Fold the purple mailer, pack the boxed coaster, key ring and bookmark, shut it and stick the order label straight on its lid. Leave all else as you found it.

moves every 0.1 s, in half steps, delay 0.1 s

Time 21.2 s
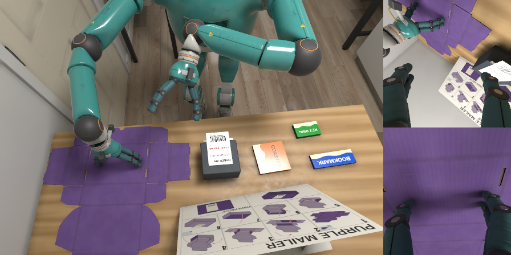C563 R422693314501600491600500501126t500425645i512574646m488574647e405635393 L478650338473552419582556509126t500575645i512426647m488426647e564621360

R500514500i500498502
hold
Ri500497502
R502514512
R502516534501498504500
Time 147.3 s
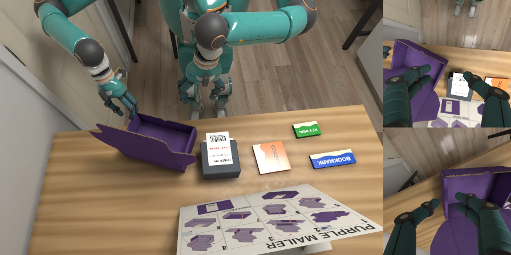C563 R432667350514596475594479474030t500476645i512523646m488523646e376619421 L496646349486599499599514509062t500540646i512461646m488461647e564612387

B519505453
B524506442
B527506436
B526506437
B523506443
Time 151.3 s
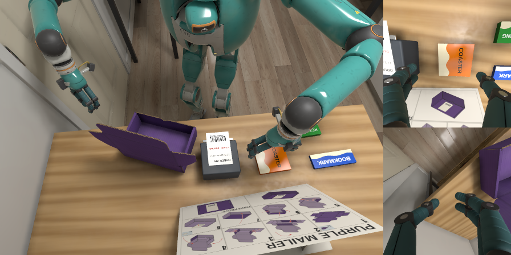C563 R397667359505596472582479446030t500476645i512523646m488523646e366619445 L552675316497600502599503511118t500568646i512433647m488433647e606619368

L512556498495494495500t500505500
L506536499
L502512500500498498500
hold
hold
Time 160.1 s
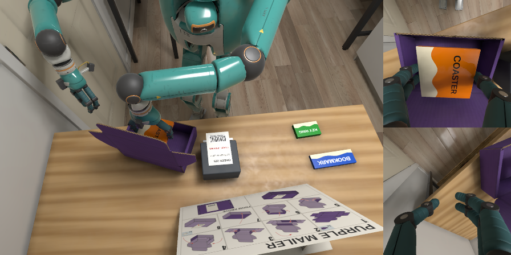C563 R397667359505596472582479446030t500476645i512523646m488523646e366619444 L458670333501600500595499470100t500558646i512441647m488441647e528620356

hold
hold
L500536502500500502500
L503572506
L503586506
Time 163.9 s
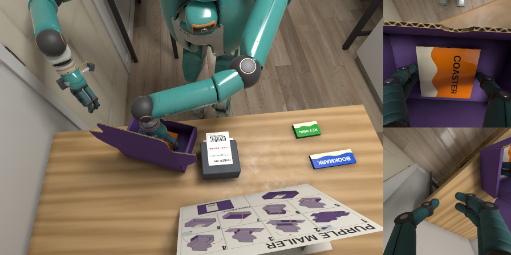C563 R397667359505596472582479446030t500476645i512523646m488523646e366619444 L458694333500600500596500470113t500566646i512436647m488436647e528632359

L502460502500500502500
L506426503
L515396504
L533394506502504498500
L557418503501510496500t500498500m500499500
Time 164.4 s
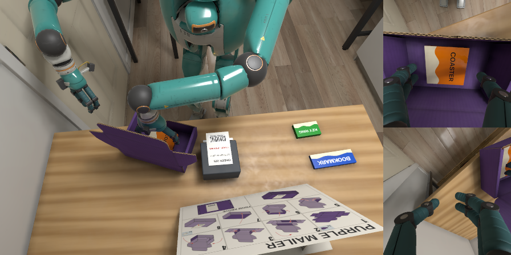C563 R398667359505596472582479446030t500476645i512523646m488523646e366619444 L460679334499600500596501470115t500567646i512434647m488435647e531625356

L583452501503518496500
L609482498505526495500t500494501i500503501m500503501e598490479
L625498498505530495500t500496500i500503500m500503500e613490485
L627502498505530495500i500504500e616480493
L627502500507530495500t500498499i500503499m500502499e615472503
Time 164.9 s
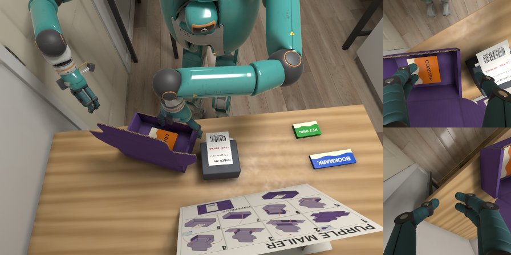C563 R398667359505596472582479446030t500476645i512523646m488523646e366619444 L484667334503600502588499453110t500562646i512436647m488436648e554620351

L625506502507530495500i500503499m500503499e612480512
L625506502504530498500t500499500i500504500e610488522
L627512502504530498500t500498500i500505500m500504500e611492532
L625512502504530499500t500497500i500505500m500505500
L624518504504530499500i500505500m500505500
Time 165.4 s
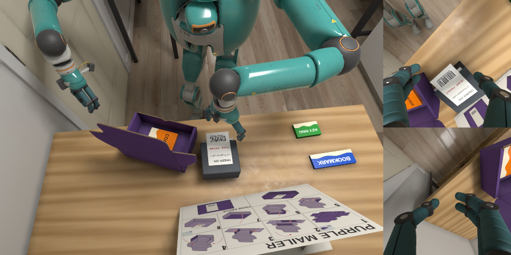C563 R397667359505596471582479446030t500476645i512523646m488523646e366619445 L519669335507600505571499430102t500560645i512442647m488440647e586615356

L624520504502530502500t500497500i500504500m500505500
L624524506500530502500t500497500i500504500m500505500
L622528510499532504500t500497500i500504500m500505500
L621530513499532504500t500497500i500504500m500505500
L621532517499532504500t500497500i500504500m500505500
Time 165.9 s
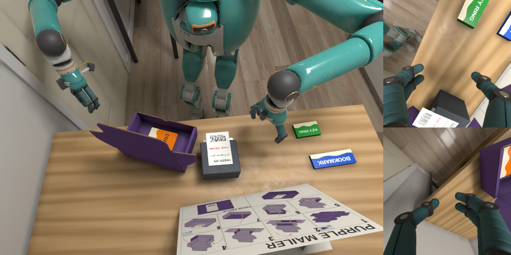C563 R398667359505596472582479446030t500476645i512523646m488523646e366619445 L553675337506600505548501412091t500556645i512448647m488447647e613610373

L620532521497534506500t500496500i500504500m500504500
L620532523495534507500t500496500i500504500m500504500
L618534527495534507500t500496500
L587524521497526504500t500496500
L538510509498512502500t500499500
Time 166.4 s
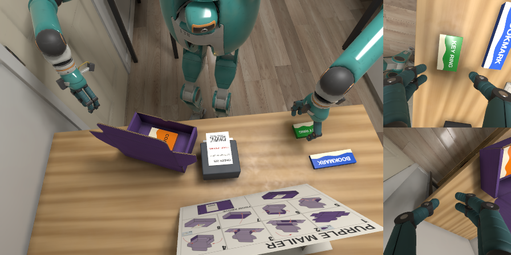C563 R398667359505596472582479446030t500476645i512523646m488523646e366619445 L586684343501600501519501402081t500551645i512453647m488453647e628593396

L506502499t500498500i500503500m500503500
Lt500498500i500501500m500501500
Lt500497500i500503500m500503500
L500512500t500499500i500501500m500501500
L500532498t500496500i500504500m500504500
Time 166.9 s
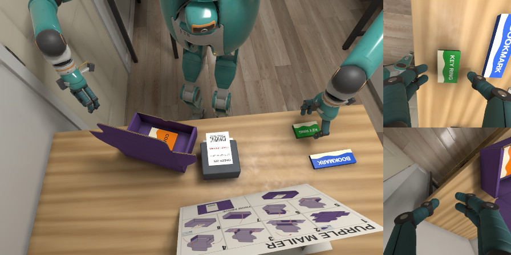C563 R397667359505596472582479446030t500476645i512523646m488523646e366619444 L591685344500600500513500401075t500548645i512455647m488455647e628590398

L500544498
L500544498t500496500
L500530500i500502500m500502500
L500512500t500494500i500505500m500505500
Lt500498500i500502500m500502500
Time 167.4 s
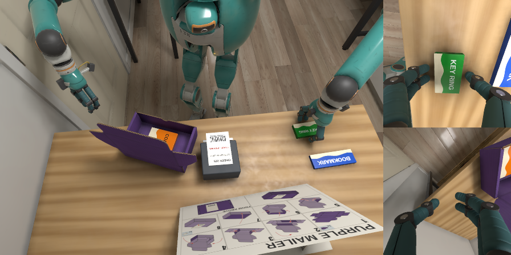C563 R398667359505596472582479446030t500476645i512523646m488523646e366619444 L591694344500600500513500401068t500543645i512459647m488459647e628596395

Li500501500
Lt500498500i500502500m500502500
Lt500494500i500504500m500504500
Lt500491499i500506499m500506499
Lt500491499i500508499m500507499
Lt500492499i500508499m500508499
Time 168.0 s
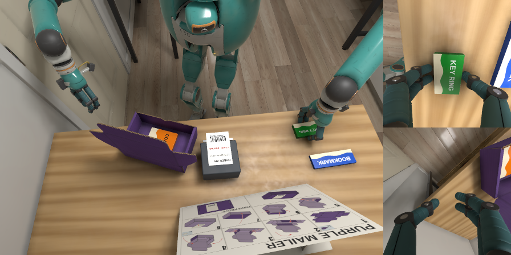C563 R397667359505596472582479446030t500476645i512523646m488523646e366619444 L591695344500600500514500401053t500535645i512465646m488465646e628596395

Lt500501501i500500501m500499501
Lt500498500i500501500m500501500
Lt500494499i500503500m500503500
Lt500491498i500506499m500506499
Lm500506499
Lt500492499i500507499m500507499
hold
Lt500492499i500507499m500507499
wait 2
L500484500
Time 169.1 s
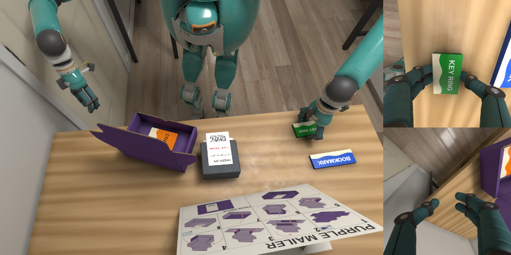C563 R397667359505596472582479446030t500476645i512523646m488523646e366619444 L591695344500600500514500401047t500532645i512467646m488467646e628596395

L500456500500498498500
L490434499500502500500
L474424499502506502500
L443438495505514505500
L408462492507522509500
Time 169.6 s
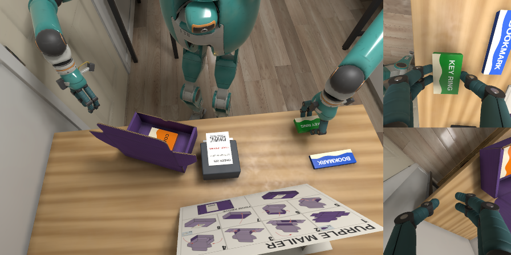C563 R397667359505596472582479446030t500476645i512523646m488523646e366619444 L589682344500600500512500401047t500532645i512467646m488467646e628590398

L388478490507528511500e478552440
L384482489507528509500e469552433
L384480491507528509500e458556429
L384480493507528509500e450554428
L386480495505526509500
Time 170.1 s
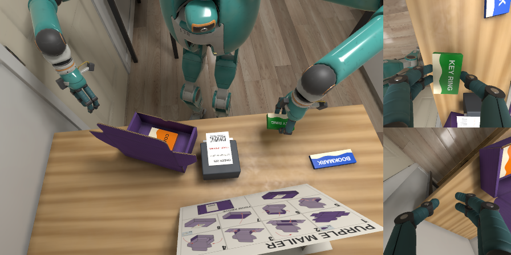C563 R397666359505596471582479446030t500476645i512523646m488523646e366618445 L560674341492599508487507401047t500532645i512467646m488467646e621602383

L386472495503524508500
L384472495501520506500
L384476495499514504500
L384478493496510501500
L384482491496506499500
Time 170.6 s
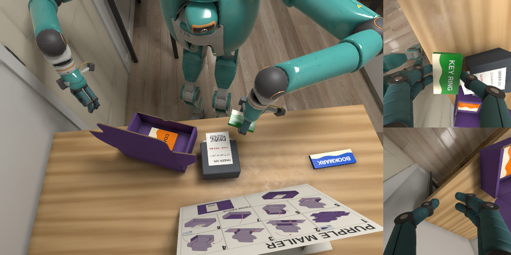C563 R398667359505596472582479446030t500476645i512523646m488523646e366619444 L528668339488599513467508406047t500532645i512467646m488467646e602613364

L382488491494502497500e391504454
L382496491493500495500e386500462
L382502491493498495500e381500471
L382508491493496495500
L382510489491494495500
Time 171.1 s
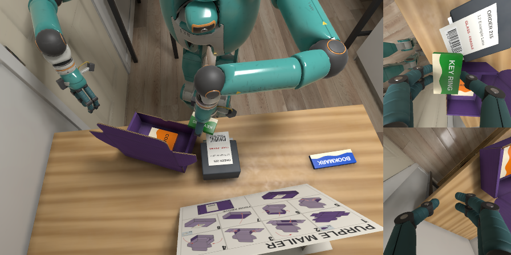C563 R397667359505596472582479446030t500476645i512523646m488523646e366619444 L496665337493599508465505406047t500532645i512467646m488467646e571615352

L384514489491494493500
L384516489493494493500
L382518491493494495500
L415514495494496497500
L463506497
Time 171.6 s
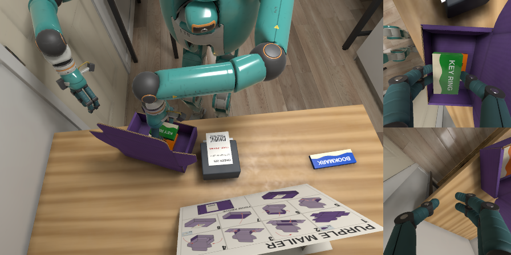C563 R397667359505596472582480446030t500476645i512523646m488523646e366619444 L463669333499600502470501405047t500532645i512467646m488467646e535615353

L496500497498500500500
hold
hold
L502522500
L506552499500502502500
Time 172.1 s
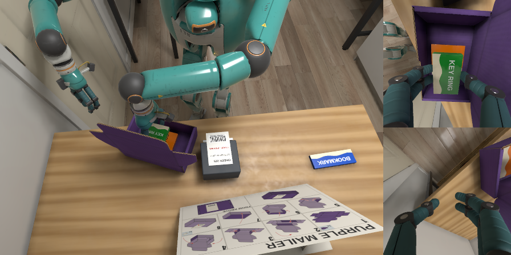C563 R398667359505596472582479446030t500476645i512523646m488523646e366619444 L459670333500600500471500404047t500532645i512467646m488467646e530615355

L506568499
L502568498
L500556500
L500538500e498512502
L500526500
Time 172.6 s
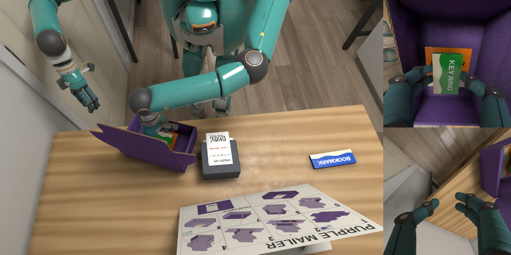C563 R397667359505596472582479446030t500476645i512523646m488523646e366619444 L460686333500600500470500405047t500532645i512467646m488467646e531624356

L500522500
L500518500
hold
hold
Lm500506500
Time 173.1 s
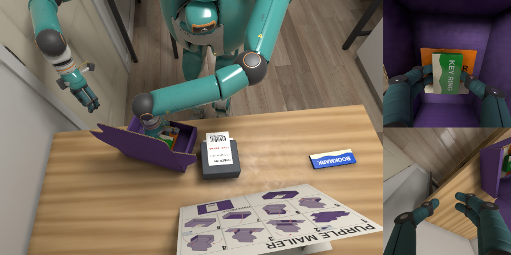C563 R397667359505596472582479446030t500476645i512523646m488523646e366619444 L460691333500600500470500405047t500532645i512467646m488467646e530625356

Lt500496499i500503500m500503500
Lt500501500i500499500m500499500
Lt500502500i500498500m500498500
L502504500t500501500i500499500m500499500
Lt500501500i500498500m500499500
Lt500501500m500498500
L500502500500500498500t500507500i500493500m500493500
L500498500i500492500m500492500
L500474502t500505500i500491500m500492500
L502442502i500497500
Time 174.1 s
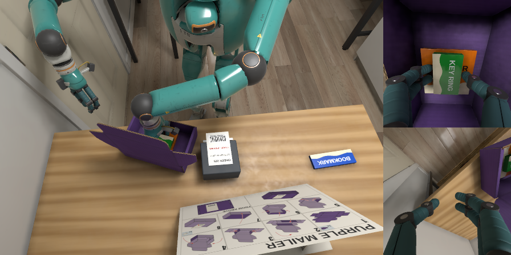C563 R397667359505596472582479446030t500476645i512523646m488523646e366619444 L460691333500600500470500405059t500538645i512462646m488462646e530625357

L510408503i500501500m500501500
L525394507502500500500
L557418505504500499500i500503500m500503500
L591456498508502501500
L616484493510502501500e613494481
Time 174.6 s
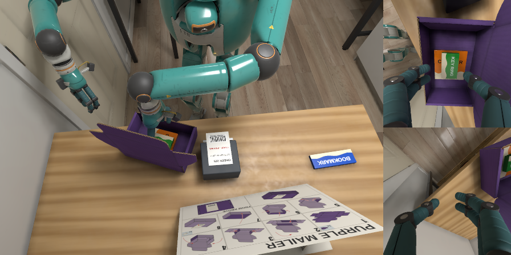C563 R397667359505596471581479446030t500476645i512523646m488523646e366619445 L466669334500600500470500405063t500540645i512460646m488460646e538615353

L624492490510502501500
L625494488510500499500
L623494484512500498500
L622496480512500498500
L622498476510498499500t500502500i500498500m500498500
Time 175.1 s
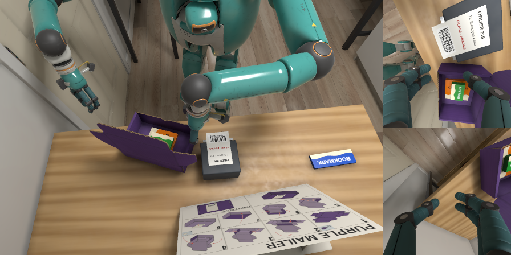C563 R397667359505596471582479446030t500476645i512523646m488523646e366619445 L499666331500600510469509405062t500540645i512461646m488461646e569615351

L621502472508496499500e588488525
L621506468506494497500e580486528
L621512470504492498500e575490533
L620518474502490498500e573492537
L620524478500488498500e570490539
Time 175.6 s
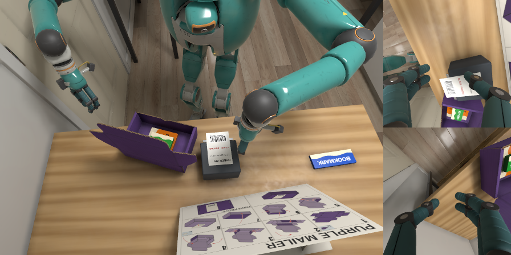C563 R397667359505596472581479446030t500476645i512523646m488523646e366619445 L533667325500599517473516405065t500542645i512459646m488459646e593613359

L621530482498486496500t500503500i500497500m500497500
L619528487496486497500
L620530491496486499500t500502500i500498500m500498500
L620532491494484499500
L620532493492482497500t500501500i500499500m500499500
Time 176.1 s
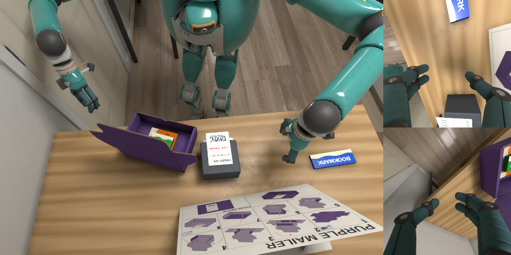C563 R397667359505596472582479446030t500476645i512523646m488523646e366619445 L566674320499599515486514402070t500544645i512457646m488457646e611610371

L620530493490480497500
L622528490488476498500
L622528490486472498500e532472542
L612526490486474498500
L570514493490484497500
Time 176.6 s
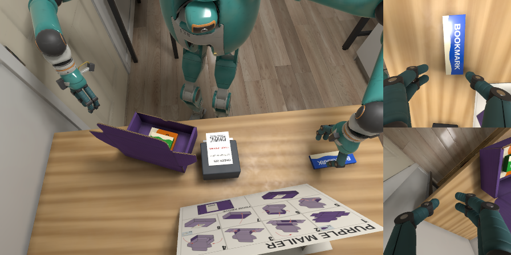C563 R398667359505596472582479446030t500476645i512523646m488523646e366619445 L599683318499600504507504400071t500545645i512456646m488456646e623605384

L524506497498494498500
hold
L498500500500500500500
hold
hold
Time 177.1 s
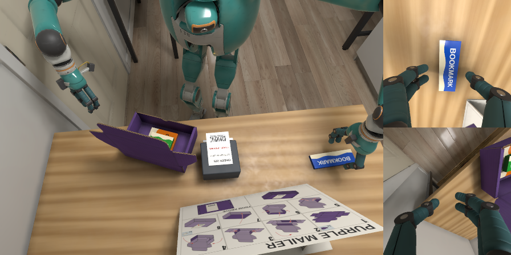C563 R397667359505596472581479446030t500476645i512523646m488523646e366619445 L608685317500600500514500401071t500545645i512456646m488456646e624603387

L494524499t500499500i500501500m500501500
L489546495t500496500i500503500m500503500
L491550495i500504500
L498540498t500497500i500502500
L500522500t500494500i500505500m500505500
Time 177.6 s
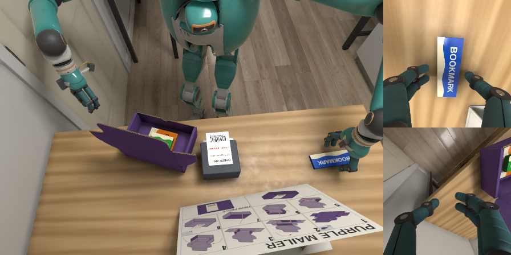C563 R397667359505596472582479446030t500476645i512523646m488523646e366619444 L607692317500600500514500401067t500542645i512458646m488458646e623608385

L500508500t500499500i500501500m500501500
Lt500495500i500504500m500504500
Lt500499500m500504500
Lt500497500i500502500m500502500
Lt500494499i500505500m500505500
Lt500491499i500507500m500507500
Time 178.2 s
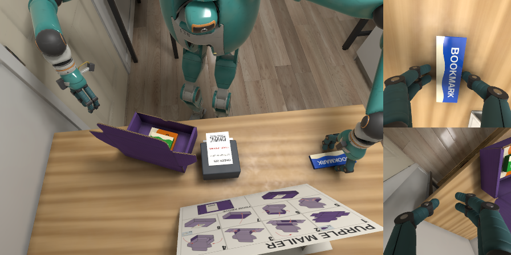C563 R397667359505596472582479446030t500476645i512523646m488523646e366619444 L607695317500600500514500401058t500537645i512462646m488461646e623609384

Lt500491499i500508500m500508500
Lt500492499i500508499m500508499
Lt500502501i500503500m500503500
Lt500499500i500501500m500501500
Lt500496500i500503500m500503500
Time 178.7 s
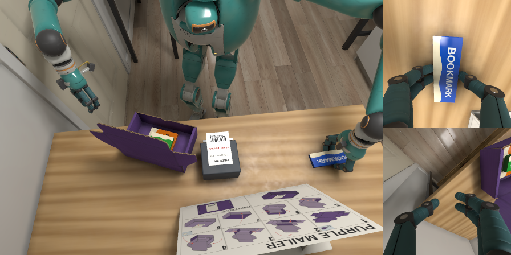C563 R397667359505596472582479446030t500476645i512523646m488523646e366619444 L607695317500600500514500401046t500530645i512467646m488467646e623609384

Lt500492499i500505500m500504500
Lm500505500
Lt500493498i500506499m500506499
Lt500492498i500508499m500508499
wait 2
L500474500
L498446500500502500500
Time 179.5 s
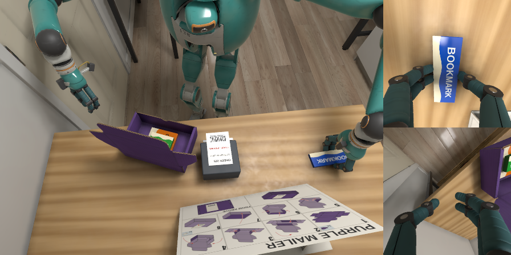C563 R397667359505596472582479446030t500476645i512523646m488523646e366619444 L607695317500600501514501401043t500528645i512468646m488468646e623609384

L482426502500506502500
L459426507504510503500
L425444510509518505500
L397466511511526509500
L385478513511528509500
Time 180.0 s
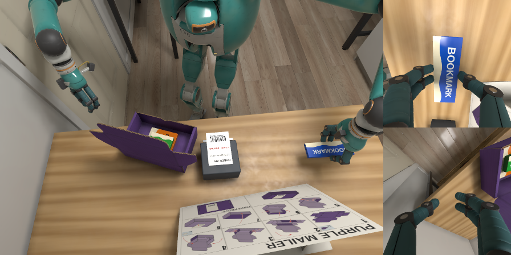C563 R397667359505596472582479446030t500476645i512523646m488523646e366619445 L595678318497600505503505400043t500528645i512468646m488468646e623603385

L382480511511528509500e466518458
L380482511511526509500e457518451
L382482509509524509500
L382480509507524507500
L382480511505522507500
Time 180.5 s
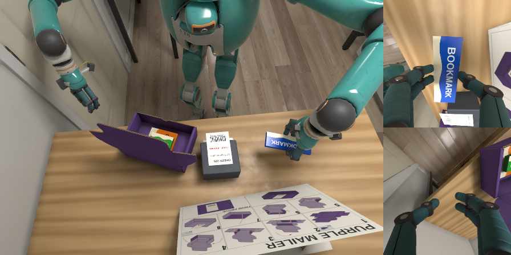C563 R397667359505596472582479446030t500476645i512523646m488523646e366619444 L562672321492598515478513403043t500528645i512468646m488468646e613609373

L381478515505518505500
L383478519502514504500
L386478523498510502500e439504462
L385480529498508502500e435500464
L385482531496506501500
